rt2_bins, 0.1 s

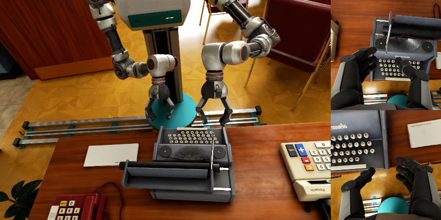R 553 0 102, 56 -5 -82, -9 -100 0, 49, tips 0 -35 145, 23 32 146, 0 32 146, -23 32 146. L 679 212 213, 59 -5 -80, -8 -100 0, 43, tips 0 31 144, 23 -30 146, 0 -30 146, -23 -30 146. Camera 1149 106 851, -64 -8 -76, 0 99 -11

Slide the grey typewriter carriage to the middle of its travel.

0 130 128 125 128 128 128 174 128 128 128 128 128 128 128 128 128 128 128 128 131 128 125 128 128 128 185 128 128 128 128 128 128 128 128 128 128 128 128
